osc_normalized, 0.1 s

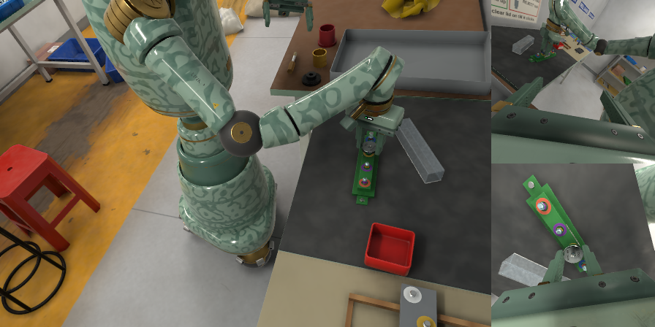R 518 -290 48, -1 0 -100, -85 52 1, 35. L 334 48 199, 7 -96 -28, -94 -15 31, 110. Base. Camera 398 -884 682, -20 64 -74, 98 10 -18

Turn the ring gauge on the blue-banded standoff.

[-0.006, 0.001, 0.000, 0.000, 0.001, -0.272, 0.55, 0.000, 0.000, 0.000, 0.000, 0.000, 0.000, -1.00, 0.000, 0.000, 0.000]
